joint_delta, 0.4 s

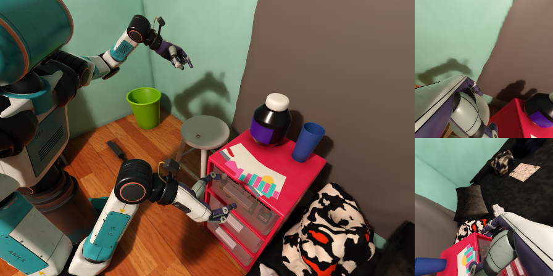R joints 35 14 -14 135 3 -90 124, 610 -129 463, 74 62 -26, 45 -75 -49, 65, tips 15 7 122, 21 87 123, 4 87 123, -12 88 120, -28 90 104. L joints -6 64 59 139 64 -89 112, 471 410 559, 64 -46 -62, -38 -89 26, 39, tips 15 -8 117, 15 -87 119, 6 -36 87, -9 -32 78, -19 -33 71. Torso joints 124. Camera 548 -412 904, 3 74 -67, 100 1 5

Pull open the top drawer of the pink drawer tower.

R461486515451567546579495t500502500i500496500m500496500r500496500l500496501 L446508407475373610376484t501489488i501510486m500500501r500500500l501500500
